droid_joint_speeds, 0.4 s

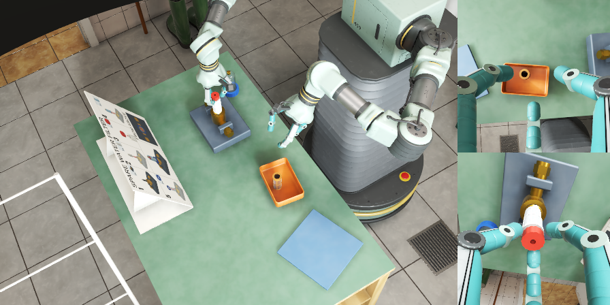R joints 104 17 -108 64 -103 101 -150, 615 -120 183, 0 0 -100, 96 -30 0, 32, tips 0 -24 147, 21 12 146, -21 12 146. L joints 98 44 -83 120 -143 106 -22, 541 173 252, 54 -5 -84, 35 -90 28, 55, tips 0 36 146, 31 -18 147, -31 -18 146. Torso joints 338. Camera 1020 938 1603, -20 -50 -84, -87 49 -9

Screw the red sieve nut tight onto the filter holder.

[-0.01, 0.00, 0.04, 0.00, -0.04, 0.04, 0.70, 0.93, 0.000, 0.010, -0.002, -0.010, -0.005, -0.004, 0.010, -0.006, -0.003, 0.00, 0.00, 0.00, 0.00, 0.00, 0.00, 0.00, 0.61, 0.000, 0.000, 0.000, 0.000, 0.000, 0.000, 0.000, 0.000, 0.000, 0.000]
